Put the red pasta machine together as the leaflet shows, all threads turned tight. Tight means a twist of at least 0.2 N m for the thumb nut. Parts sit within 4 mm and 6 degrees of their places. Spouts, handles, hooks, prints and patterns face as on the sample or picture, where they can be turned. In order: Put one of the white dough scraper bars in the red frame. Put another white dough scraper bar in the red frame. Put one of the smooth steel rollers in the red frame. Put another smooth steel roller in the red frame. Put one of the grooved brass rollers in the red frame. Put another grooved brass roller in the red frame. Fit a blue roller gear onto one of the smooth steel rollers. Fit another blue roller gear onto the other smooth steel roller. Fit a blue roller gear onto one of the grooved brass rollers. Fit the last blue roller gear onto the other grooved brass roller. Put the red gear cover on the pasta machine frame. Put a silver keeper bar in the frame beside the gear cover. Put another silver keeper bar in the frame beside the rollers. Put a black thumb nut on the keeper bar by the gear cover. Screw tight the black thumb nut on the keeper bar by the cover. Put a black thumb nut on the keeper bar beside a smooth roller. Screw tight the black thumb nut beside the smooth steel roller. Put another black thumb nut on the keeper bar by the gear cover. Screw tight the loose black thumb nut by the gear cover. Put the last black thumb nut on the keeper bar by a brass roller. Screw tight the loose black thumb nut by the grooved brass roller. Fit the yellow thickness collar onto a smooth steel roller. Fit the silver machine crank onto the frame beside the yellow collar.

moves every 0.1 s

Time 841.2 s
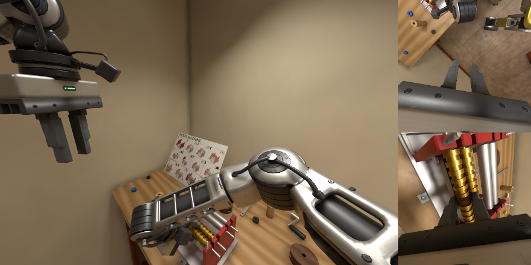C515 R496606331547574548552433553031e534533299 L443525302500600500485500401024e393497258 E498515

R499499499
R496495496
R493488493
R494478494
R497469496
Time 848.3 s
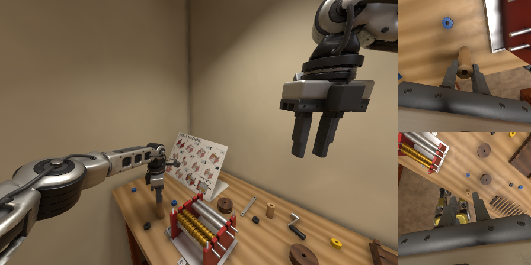C515 R551525305500600500600500503031e604497263 L457604365500600500527500404027e433537298 E498515

L500495500
L500496500
hold
hold
hold
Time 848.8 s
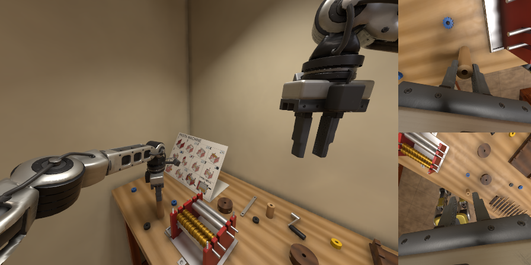C515 R551525305500600500600500503031e604497263 L457602365500600500527500404027e433536298 E498515

L501491500
L501482500
L500472500
L499467500
L500471501
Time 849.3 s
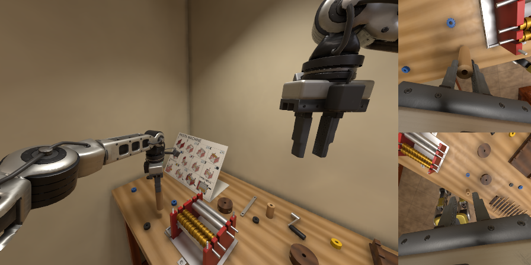C515 R551525305500600500600500503031e604497263 L457590366500600500527500404027e432531298 E498515

L501480500
L501490499
L500496500
hold
hold
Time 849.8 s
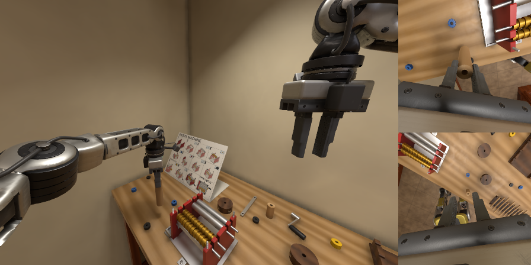C515 R551525305500600500600500503031e604497263 L457586366500600500527500404027e433528298 E498515

L494497497
L486491494e485488496
L476484490
L468479487
L462474484
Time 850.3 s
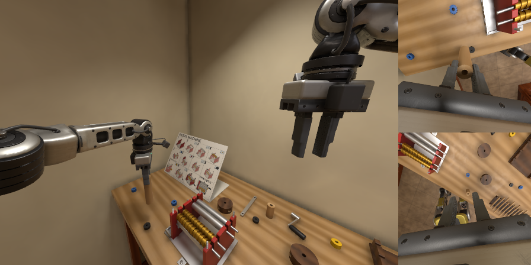C515 R551525305500600500600500503031e604497263 L446579361500600500527501404027e422522294 E498515

L459472482
L457471481
L457471482
L457471482
L458472482499500500500
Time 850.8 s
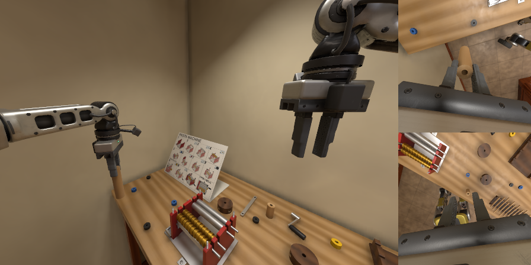C515 R551525305500600500600500503031e604497263 L423563351500600500527500404027e404514283 E498515

L462474483
L467477486
L476484490
L484490493
L493495497
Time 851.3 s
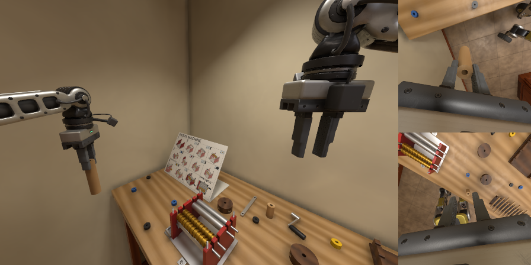C515 R551525305500600500600500503031e604497263 L410554345500600500527500404027e397512275 E498515

L498498499
hold
hold
B500500498
B500500492
B500500483
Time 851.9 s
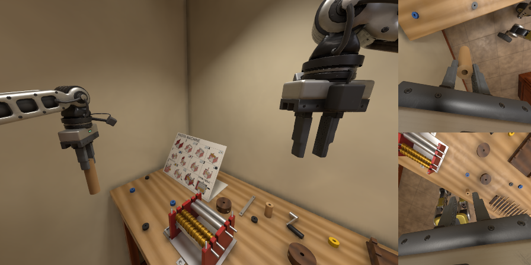C515 R551525305500600500600500503031e604497264 L409554345500600500527500404027e396512274 E498515

B500500473
L501500501 B500500465
R501500500 B500500457
B500500449
L501500500 B500500442
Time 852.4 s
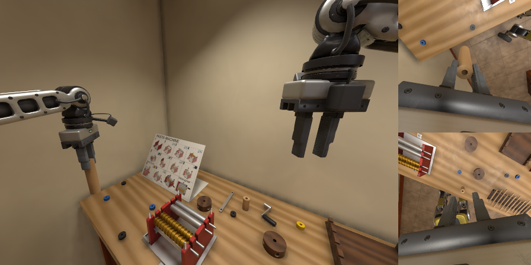C515 R551525305500600500600500503031e603497266 L409554345500600500527500404027e396512273 E498515

R501500499 B500500436
B500500430
L501499500 B500500425
B500500422
B500500420
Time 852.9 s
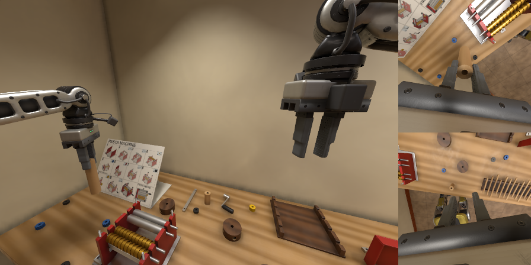C515 R551525305500600500600500503031e604497263 L410554345500600500527500404027e397512275 E498515

L500500500 B500500418
B500500418
B500500418
B500500420
B500500422
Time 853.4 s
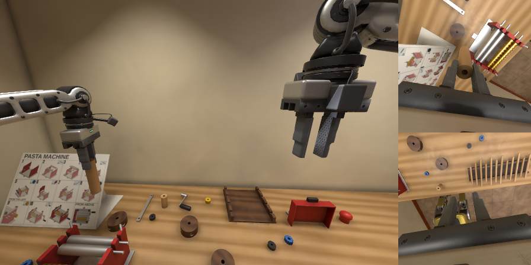C515 R551525305500600500600500503031e603497266 L410554345500600500527500404027e395512272 E498515

B500500426
R500500500 B500500430
B500500436
B500500442
L499500500 B500500449
